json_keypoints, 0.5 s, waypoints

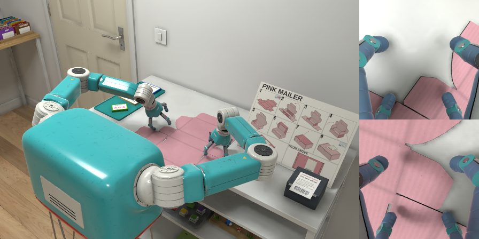R 539 -143 26, 13 24 -96, -40 -88 -27, 92, tips 0 -53 123, 52 0 123, 0 52 123, -52 0 123. L 554 184 38, 50 -1 -87, 87 0 50, 94, tips 0 53 123, 52 0 123, 0 -54 122, -52 0 123. Base. Camera -483 -709 968, 66 50 -56, 61 -80 1
{"right": {"points": [523.7, -172.4, 141.7, 561.0, -94.2, 41.6, 516.7, -192.0, 11.0], "thumb": [0.0, -52.8, 123.1], "index": [52.4, 0.0, 123.1], "middle": [0.0, 52.3, 123.0], "ring": [-52.4, 0.0, 123.1]}, "left": {"points": [494.5, 185.6, 142.0, 603.5, 184.7, 66.1, 504.9, 184.2, 9.6], "thumb": [0.0, 52.6, 122.9], "index": [52.3, 0.0, 123.5], "middle": [0.0, -54.3, 122.4], "ring": [-52.5, 0.0, 123.4]}, "base": [0.0, 0.0, 0.000]}

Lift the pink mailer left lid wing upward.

{"right": {"points": [491.8, -161.3, 161.9, 539.3, -99.4, 62.0, 491.0, -159.1, 35.2], "thumb": [0.0, -37.5, 122.1], "index": [31.6, 0.0, 121.1], "middle": [0.0, 31.4, 121.1], "ring": [-31.6, 0.0, 121.1]}, "left": {"points": [501.9, 194.1, 162.5, 614.0, 181.2, 90.4, 512.2, 187.3, 29.1], "thumb": [0.0, 53.4, 123.0], "index": [52.4, 0.0, 123.0], "middle": [0.0, -57.5, 122.9], "ring": [-53.4, 0.0, 123.1]}}
